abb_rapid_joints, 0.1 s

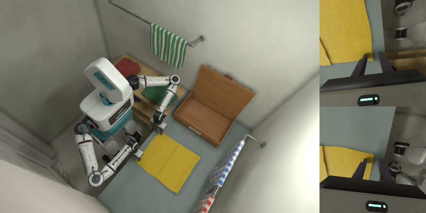R joints 79 34 -98 124 68 -84 2, 348 -102 826, 10 0 -99, -99 0 -10, 44. L joints 83 49 -104 129 69 -77 -7, 354 175 826, 10 -1 -99, -99 0 -10, 44. Torso joints 354. Base. Camera 683 -370 2303, -27 43 -86, 80 60 5
T_ROB_R: MoveAbsJ [78.8,34.2,-98.4,124.2,68.2,-83.5,2.3], vmax, fine, tool0;
T_ROB_R: g_MoveTo 44.4;
T_ROB_L: MoveAbsJ [83.5,49.2,-103.8,128.6,68.7,-77.1,-7.5], vmax, fine, tool0;
T_ROB_L: g_MoveTo 43.9;
Set_torso [354.5];
Set_base [0.0,0.0,0.0];

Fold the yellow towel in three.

T_ROB_R: MoveAbsJ [78.3,34.3,-98.9,124.6,66.8,-83.3,2.9], vmax, fine, tool0;
T_ROB_L: MoveAbsJ [83.0,49.1,-104.1,128.2,68.1,-76.7,-7.5], vmax, fine, tool0;
